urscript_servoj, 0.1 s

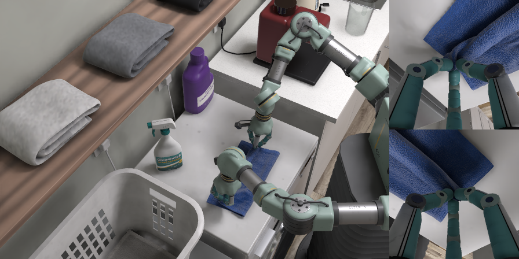R joints -59 139 33 115 -98 51 -22, 463 -263 899, 9 7 -99, -34 -93 -10, 4, tips 0 -10 146, 9 4 145, -9 4 146. L joints 87 3 -95 60 -122 95 -101, 604 -24 899, 8 -4 -100, -64 -77 -2, 5, tips 0 12 145, 10 -5 144, -8 -4 144. Torso joints 365. Camera 677 857 2325, 1 -65 -76, -100 2 -4
servoj([-1.0379, 2.4188, 0.5804, 2.0025, -1.7082, 0.8843, -0.3839]) # right
rq_move(248) # right
set_thumb([0.000, -0.010, 0.146]) # right
set_index([0.009, 0.004, 0.145]) # right
set_middle([-0.009, 0.004, 0.146]) # right
servoj([1.5155, 0.0486, -1.6558, 1.0505, -2.1277, 1.6615, -1.7578]) # left
rq_move(245) # left
set_thumb([0.000, 0.012, 0.145]) # left
set_index([0.010, -0.005, 0.144]) # left
set_middle([-0.008, -0.004, 0.144]) # left
set_torso([0.365])

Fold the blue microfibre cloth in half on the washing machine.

servoj([-1.0840, 2.4261, 0.5756, 1.9594, -1.7474, 0.8508, -0.3704]) # right
rq_move(255) # right
set_thumb([0.000, 0.001, 0.139]) # right
set_index([-0.005, -0.003, 0.136]) # right
set_middle([0.007, -0.003, 0.136]) # right
servoj([1.4852, 0.0000, -1.6613, 0.9469, -2.1344, 1.6218, -1.7909]) # left
rq_move(255) # left
set_thumb([0.000, 0.001, 0.140]) # left
set_index([-0.004, 0.002, 0.136]) # left
set_middle([0.003, 0.002, 0.136]) # left
